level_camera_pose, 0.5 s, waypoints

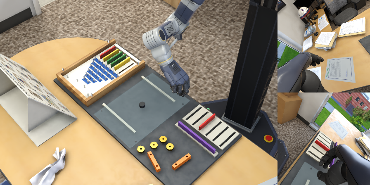R 116 1086 942, 3 100 -3, 68 -4 -73, 12, tips 15 33 124, 23 60 125, 7 61 125, -10 40 66, -21 39 59. L 497 776 638, 0 100 0, 58 0 82, 96, tips 15 12 123, 21 -106 124, 4 -106 125, -13 -107 122, -28 -104 102. Base. Camera 1189, -3 76 65, 100 4 0
R529772486503600497568496427012t500500500i500500500m500500500r500500500l500500500 L624694410500600500558500582096t500500500i500500500m500500500r500500500l500500500 B500500500

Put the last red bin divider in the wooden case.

R555776460502600497568496427012l501500499 L624694409500600501558500582096
